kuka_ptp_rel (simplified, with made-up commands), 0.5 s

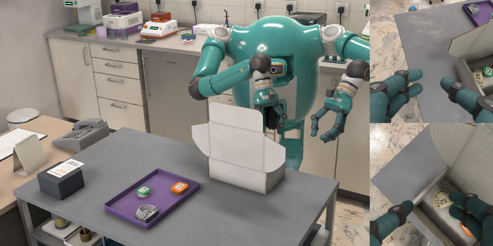R joints 76 23 -38 94 48 -102 130, 542 10 189, 38 17 -91, 41 -91 0, 48, tips 0 -33 146, 12 32 147, -12 32 147. L joints 72 60 -43 91 -97 61 -92, 626 168 225, 49 -47 -74, -69 -72 0, 24, tips 0 21 146, 12 -20 147, -12 -20 147. Torso joints 471. Base. Camera 1915 70 853, -88 -23 -41, -22 97 -7

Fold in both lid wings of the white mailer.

R: PTP_REL {A1 -0.04, A2 0.02, A3 0.00, A4 0.11, A5 -0.01, A6 -0.03, A7 0.05}
R: GRIP(49.0)
L: PTP_REL {A1 0.01, A2 0.02, A3 0.00, A4 0.07, A5 -0.03, A6 0.01, A7 0.06}
L: GRIP(24.1)
SET_base({forward 17.6, left 76.8, turn_left -6.50})
